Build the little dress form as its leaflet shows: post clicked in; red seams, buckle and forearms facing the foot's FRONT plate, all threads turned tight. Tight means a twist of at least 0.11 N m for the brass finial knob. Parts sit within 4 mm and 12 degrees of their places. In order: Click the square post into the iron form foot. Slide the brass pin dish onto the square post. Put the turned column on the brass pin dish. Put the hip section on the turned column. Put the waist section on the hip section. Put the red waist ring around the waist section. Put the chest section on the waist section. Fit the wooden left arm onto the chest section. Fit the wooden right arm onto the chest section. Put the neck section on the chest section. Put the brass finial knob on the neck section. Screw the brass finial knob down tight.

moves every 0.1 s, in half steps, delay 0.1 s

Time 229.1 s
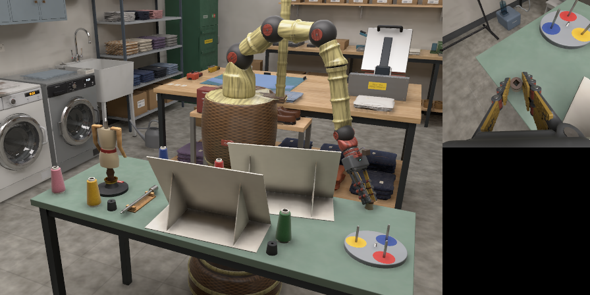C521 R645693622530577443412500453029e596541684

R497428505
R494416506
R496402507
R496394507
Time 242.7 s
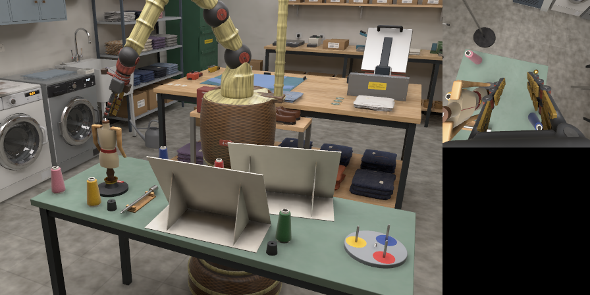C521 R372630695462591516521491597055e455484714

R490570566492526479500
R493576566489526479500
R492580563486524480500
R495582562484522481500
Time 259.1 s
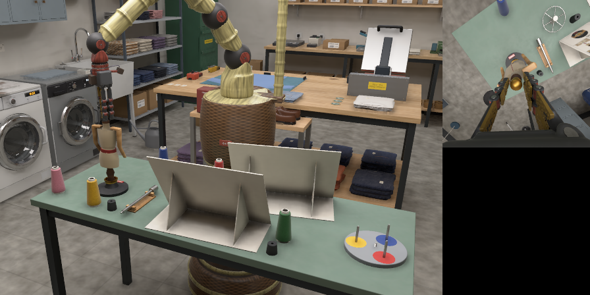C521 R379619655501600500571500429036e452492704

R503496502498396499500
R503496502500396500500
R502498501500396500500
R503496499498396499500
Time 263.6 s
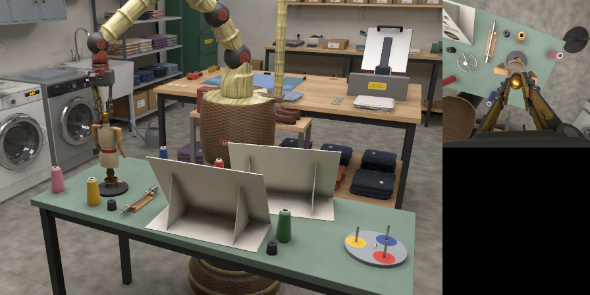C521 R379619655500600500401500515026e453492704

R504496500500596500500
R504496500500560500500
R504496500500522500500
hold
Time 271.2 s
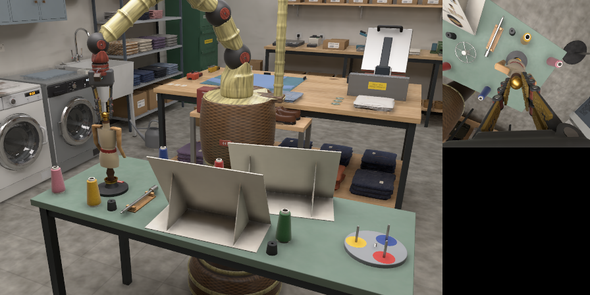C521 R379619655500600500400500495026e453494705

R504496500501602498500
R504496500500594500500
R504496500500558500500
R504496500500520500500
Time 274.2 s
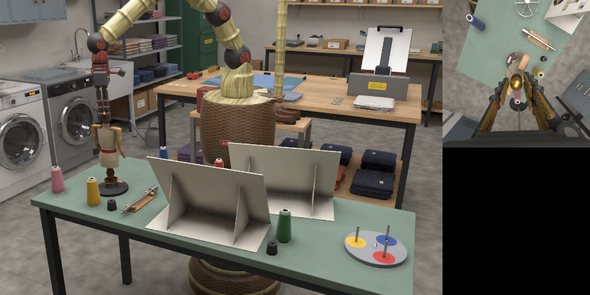C521 R379619655501600500523500403036e453494704

R502496501498396499500
R503496502498396499500
R503498502497396501500
R503496502497396501500
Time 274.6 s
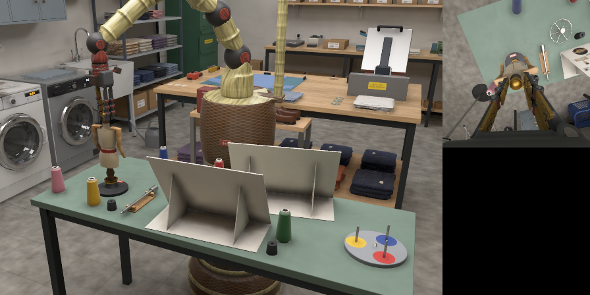C521 R379619655501600500586499449036e453494704

R503496502500396500500
R502496501500396500500
R503496499498396499500
R503496502498398499500
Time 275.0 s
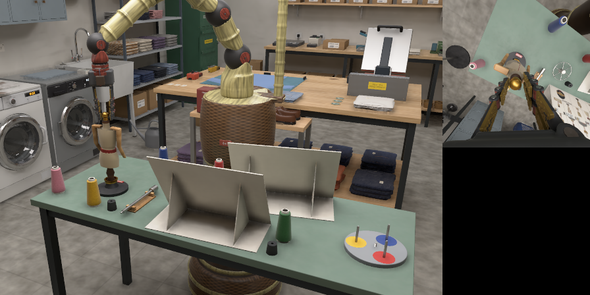C521 R379619655501600500597499525036e453494704

R503496502497404501500
R503496502497440501500
R503494502500480500500
R503496502
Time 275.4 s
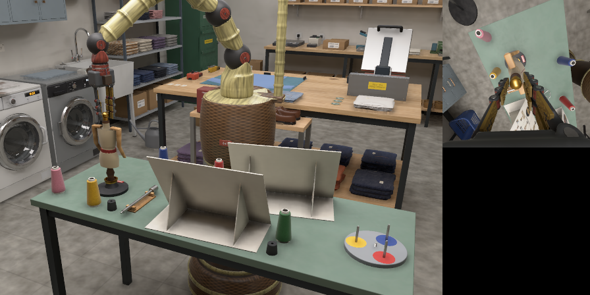C521 R379619655501600500562500578036e453494705

R503496499500500500480
hold
R503496502
hold
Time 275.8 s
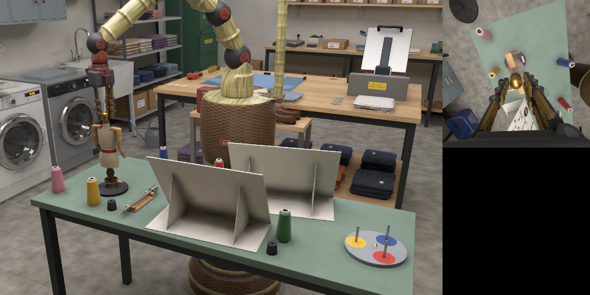C521 R379619654501600500561499579035e453494704

hold
hold
hold
hold
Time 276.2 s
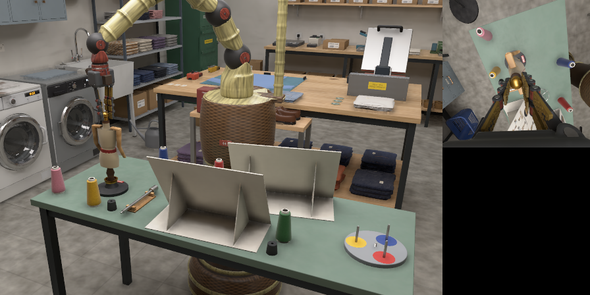C521 R379619654501600500561499579026e453494704

R502496504500508500500
R502496504502546501500
R504496505502586501500
R504496505502604501500
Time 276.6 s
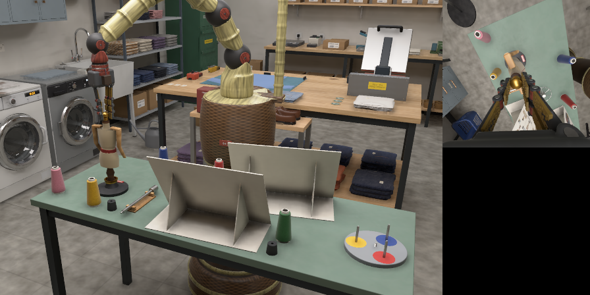C521 R379619654501600500572499570026e453494704

R504496505502608501500
R505496503502608501500
R505496503503608499500
R505496503503610499500
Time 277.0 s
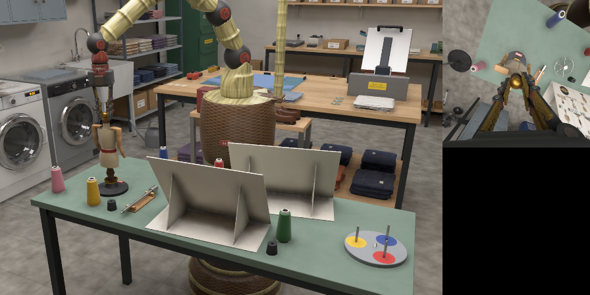C521 R379619654500600499600500497026e453494705

R507496504503610499500
R507496504502608501500
R507496504502608501500
R505496503503610499500
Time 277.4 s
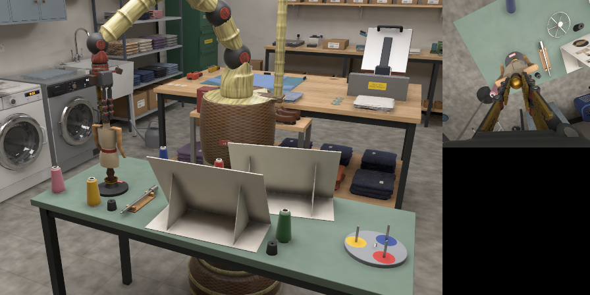C521 R379619654500600499566499425026e453494705

R505496503503610499500
R505496503504608500500
R505496503504608500500
R506496501503608499500
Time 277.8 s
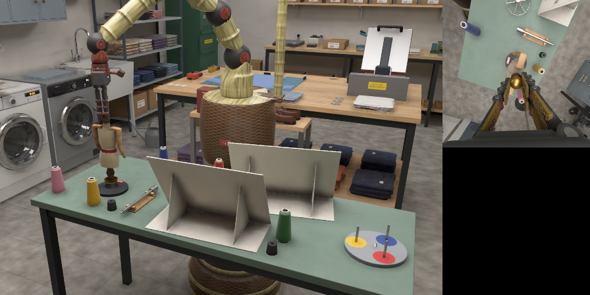C521 R378619655500600499491499400026e453494705

R506496501503608499500
R506496501503610499500
R506496501503610499500
R507496500503608499500
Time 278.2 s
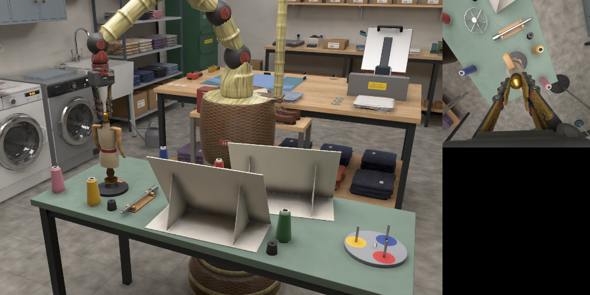C521 R378619655500600499421500439026e453494705

R507496500503608499500
R505496499501608498500
R504496500500608500500
R504496500500610500500
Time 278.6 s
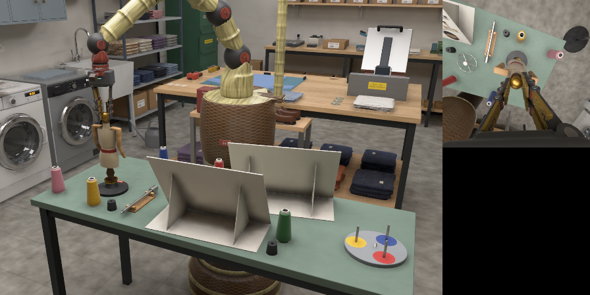C521 R379619655500600500401500515026e453494705

R504496500503602499500
R504496500503564499500
R504496500500522500500
hold
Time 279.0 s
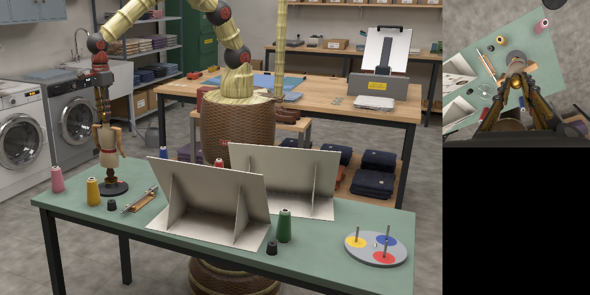C521 R379619655501600500433500574026e453494704

hold
R504496500500500500510
hold
hold
hold
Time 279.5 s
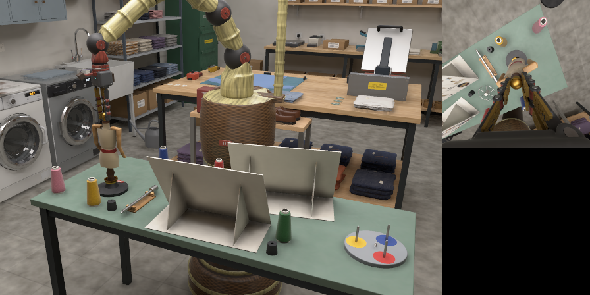C521 R379619655501600500434500575026e453494705

hold
hold
R501496503500476500500
R501496503499434502500
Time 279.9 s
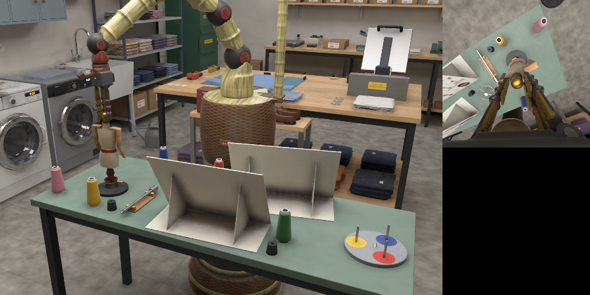C521 R379619654501600500432500574036e453494704

R502496501497406501500
R504496500498398499500
R503496502498398499500
R503498502498396499500
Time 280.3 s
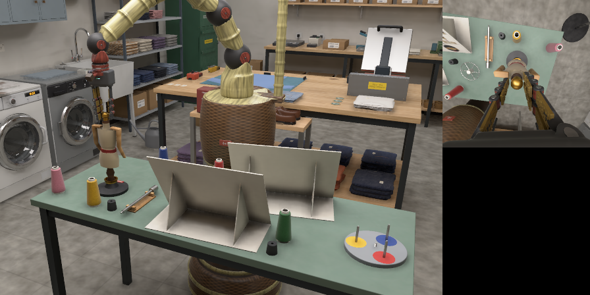C521 R379619654501600500401501513036e453494705

R503498502498396499500
R503496502500396500500
R503496502500396500500
R503496502498398499500
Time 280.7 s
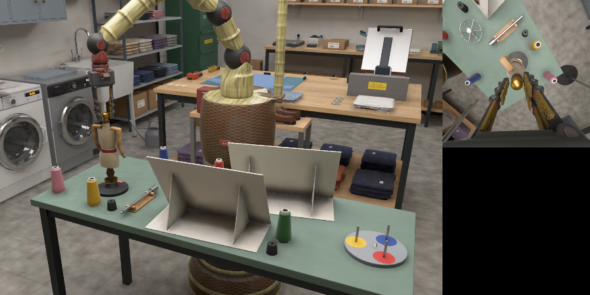C521 R379619655500600500421501439036e453494705

R503496502498398499500
R502496501498396499500
R502496501498396499500
R503496502498396499500
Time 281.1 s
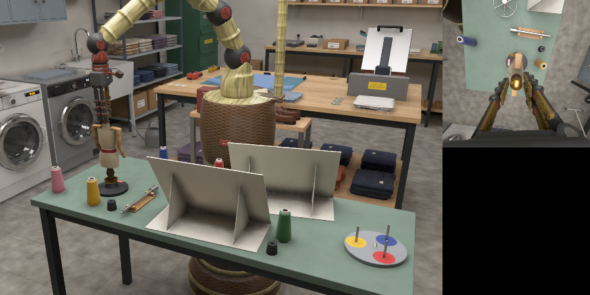C521 R379619654501600500488500401036e453494705

R503496502498396499500
R503496502497398501500
R503496502497398501500
R503496502500396500500
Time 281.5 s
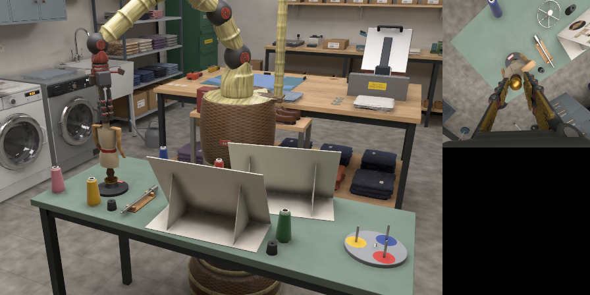C521 R379620655501600500561499421036e453494705

R502496501500396500500
R502496501498396499500
R503496502498398499500
R503496502497398501500
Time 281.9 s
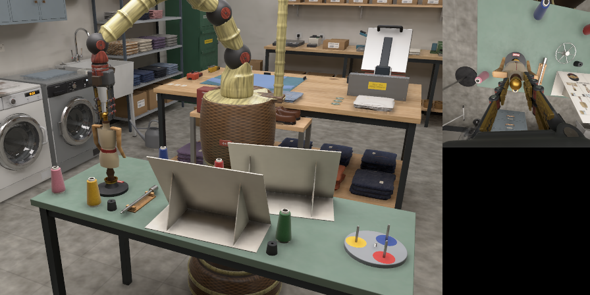C521 R379620655501600500599499488036e453495705

R503496502497396501500
R503496502500396500500
R502496501500396500500
R503496499498396499500
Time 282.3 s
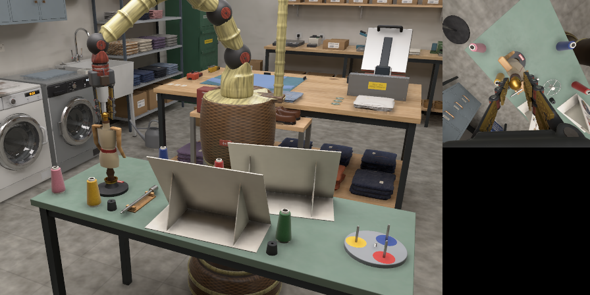C521 R379620655501600501578499562036e453495705

R504496500498420499500
R503496502499462502500
R503496502499492502500
Re485496491
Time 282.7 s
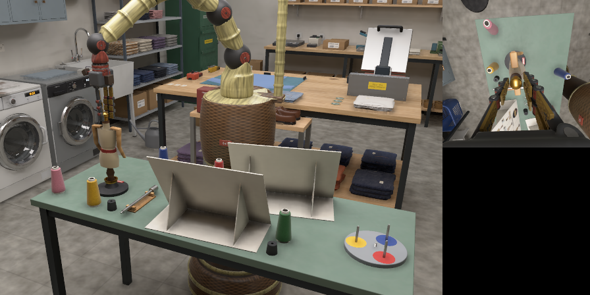C521 R379620655500600500542500591036e453495705

R502496501500502500480
hold
R503496502500500500500
hold
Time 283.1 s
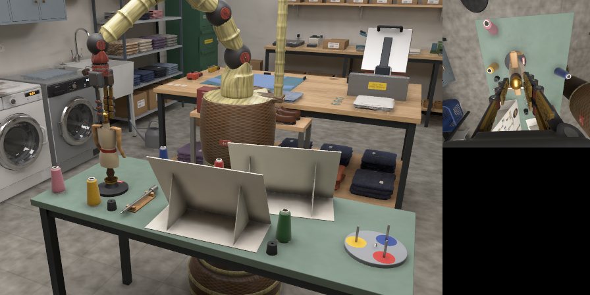C521 R379620654501600500542499591036e453494704

hold
hold
hold
hold
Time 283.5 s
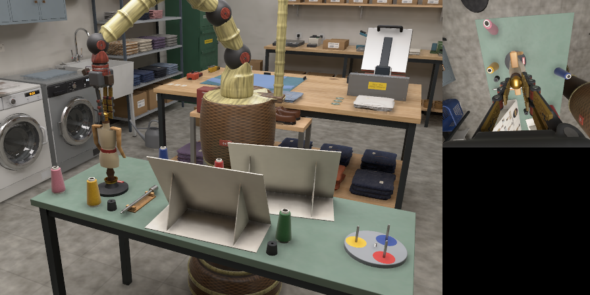C521 R379620654501600500542499591026e453494704

hold
hold
R503496502500524500500
R503496502500566500500
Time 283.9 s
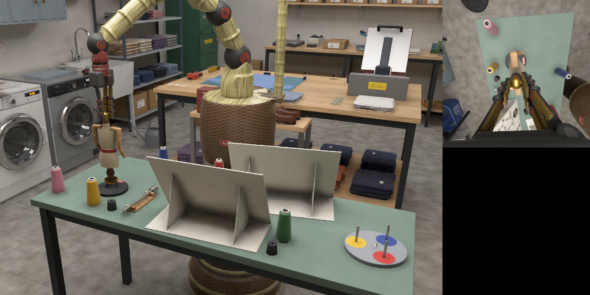C521 R379620654500600500544500590026e453494705

R502496504502596501500
R502496504502604501500
R504496505502606501500
R504496505502606501500
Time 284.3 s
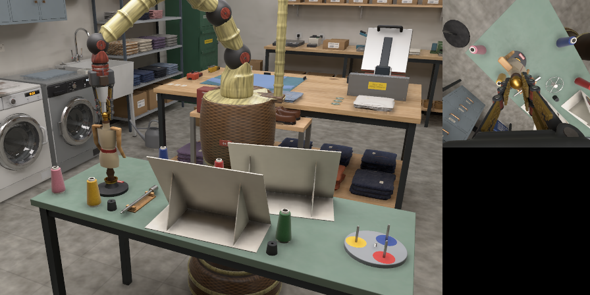C521 R379620654500600500592500540026e453494705

R504496505503606499500
R505496503503606499500
R505496503502606501500
R507496504502606501500
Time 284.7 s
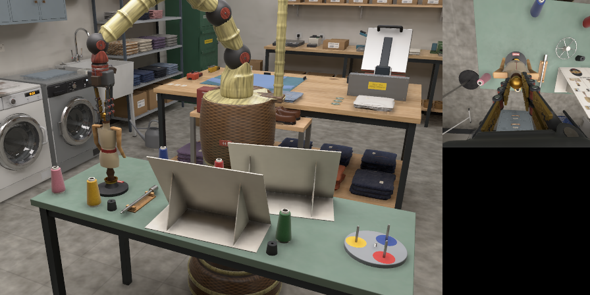C521 R378620654500600500592500461026e453494705

R507496504503606499500
R505496503503606499500
R505496503502606501500
R505496503502606501500
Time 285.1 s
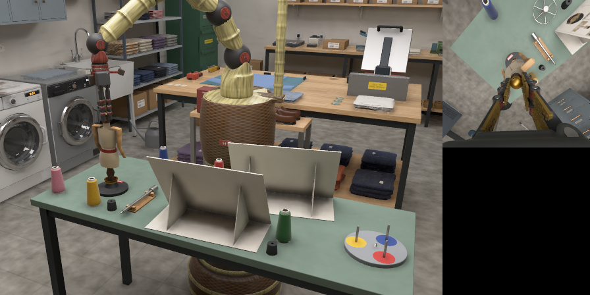C521 R378620654501600500536499407026e453494705

R506496501503604499500
R506496501504604500500
R506496501504606500500
R506496501503606499500
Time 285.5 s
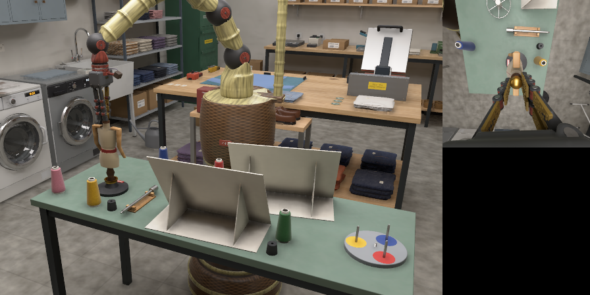C521 R378620655500600500459500409026e453494705

R506496501503606499500
R506496501503606499500
R507496500503606499500
R507496500503606499500
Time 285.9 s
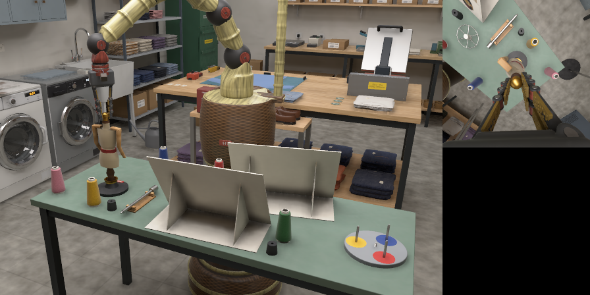C521 R378620655500600500406500466026e453494705

R505496499501590498500
R505496499500560500500
R504496500500534500500
R504496500500520500500
